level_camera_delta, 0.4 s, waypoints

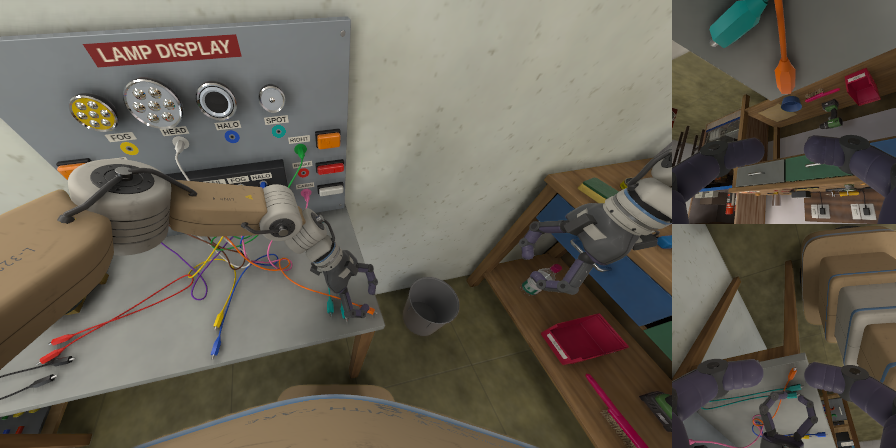R 340 401 228, -29 95 4, -13 0 -99, 26, tips 0 -22 130, 0 21 130. L 78 558 230, 60 75 -28, 40 2 92, 25, tips 0 21 130, 0 -20 131. Base. Head 0 50. Camera 1470, 0 77 63, 100 0 0

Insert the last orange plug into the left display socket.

R499500500500500500501t500500500i500500500 L499553502504498504500t500500500i500500500 B500500500
